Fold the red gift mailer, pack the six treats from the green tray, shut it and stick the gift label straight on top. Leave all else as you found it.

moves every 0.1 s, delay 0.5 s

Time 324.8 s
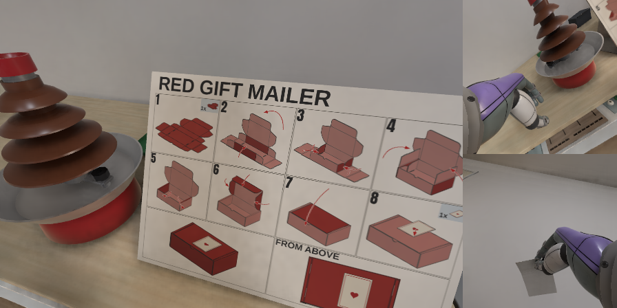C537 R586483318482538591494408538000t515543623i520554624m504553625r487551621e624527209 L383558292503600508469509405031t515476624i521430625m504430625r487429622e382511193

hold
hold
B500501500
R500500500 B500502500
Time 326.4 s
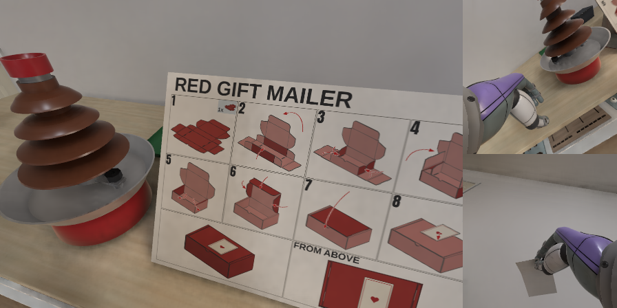C537 R577474308479537591494407536000t515543623i520554624m504553625r487551621e625526208 L383558292503600508469509405031t515476624i521430625m504430625r487429622e383511193

B502521502
B502523502
B502524502
B502525503
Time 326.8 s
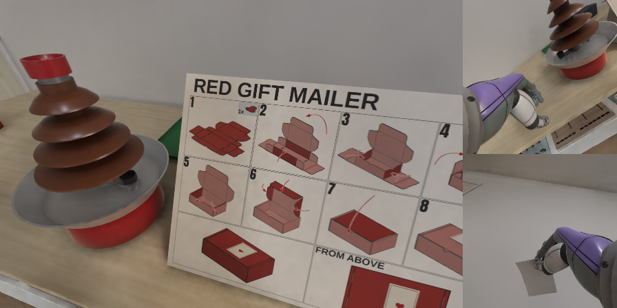C537 R577474308479537590494407536000t515543623i520554624m504553625r487551621e624526209 L383558292503600508469509405031t515476624i521430625m504430625r487429622e382511193

B502526503
B502527503
B502528503
B502529503
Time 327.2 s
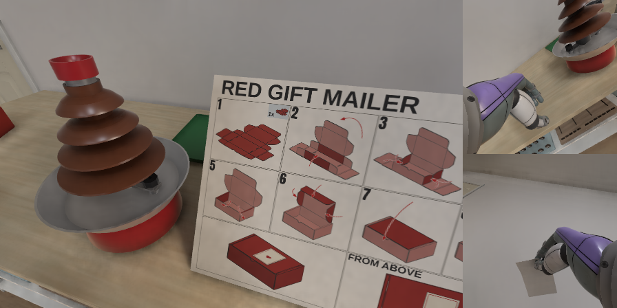C537 R577474308479537590494407536000t515543623i520554624m504553625r487551621e625526208 L383558292503600508469509405031t515476624i521430625m504430625r487429622e383511193

B502531503
B502532503
B503533504
B503534504
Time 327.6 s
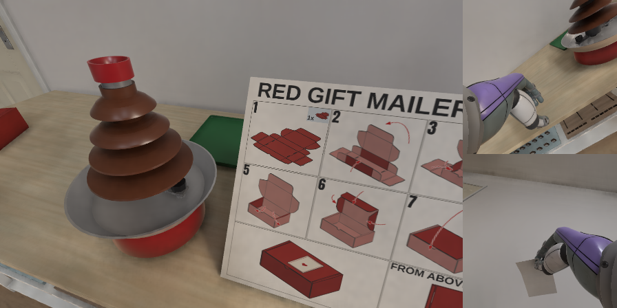C537 R577474308479537590494407536000t515543623i520554624m504553625r487551621e624526208 L383558292503600508469509405031t515476624i521430625m504430625r487429622e382511193

Rt502506498m500497499 B503535504
B502535504
B502536504
B503537504
